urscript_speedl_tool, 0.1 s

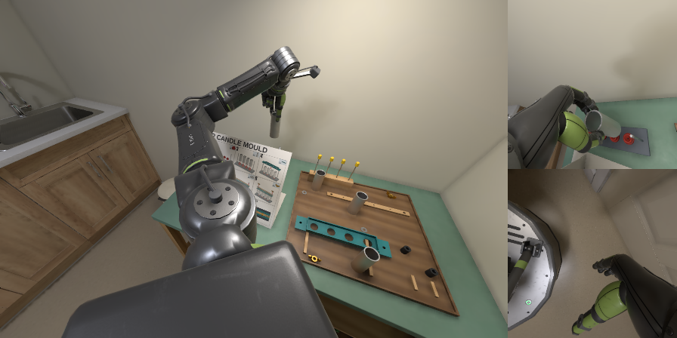R 197 988 -373, -74 67 1, 67 74 -8, 96, tips 15 -12 123, 21 106 124, 4 106 125, -13 107 122, -28 104 102. L 88 291 644, 2 100 1, 15 1 -99, 33, tips 15 -22 124, 24 -70 125, 6 -69 125, -10 -43 56, -22 -42 51. Base. Head 73 42. Camera 1426, 0 67 74, 100 0 0

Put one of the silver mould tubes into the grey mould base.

speedl(in_tool([0.000, 0.000, 0.000, 0.00, 0.00, 0.00]), a=5) # right
rq_move(0) # right
set_thumb([0.000, 0.000, 0.000]) # right
set_index([0.000, 0.000, 0.000]) # right
set_middle([0.000, 0.000, 0.000]) # right
set_ring([0.000, 0.000, 0.000]) # right
set_little([0.000, 0.000, 0.000]) # right
speedl(in_tool([-0.058, -0.015, 0.255, -0.05, 0.07, -0.52]), a=5) # left
rq_move(206) # left
set_thumb([0.000, 0.000, 0.000]) # left
set_index([0.000, 0.000, 0.000]) # left
set_middle([0.000, 0.000, 0.000]) # left
set_ring([0.000, 0.000, 0.000]) # left
set_little([0.000, 0.000, 0.000]) # left
set_base([0.000, 0.000, 0.00])
set_head([0.00, 0.00])
